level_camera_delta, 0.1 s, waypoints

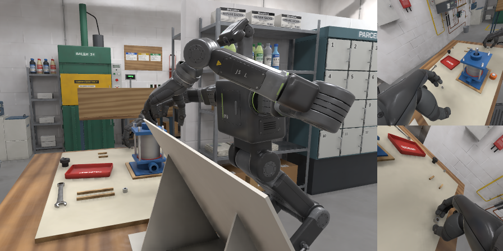R -277 312 1298, -6 100 -4, -87 -7 -50, 24, tips 15 27 124, 24 66 125, 7 66 125, -10 41 66, -21 39 60. L -60 109 749, 6 94 34, 99 0 -16, 62, tips 15 -8 124, 23 -86 126, 7 -85 125, -10 -40 66, -22 -39 59. Base. Camera 343, 0 16 99, 100 -1 0

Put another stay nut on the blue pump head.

R499505501500498500499t500500500i500500500m500500500r500500499l500500500 L500500500500500500499t500502499i500500500m500498500r500500500l500500500 B500500500
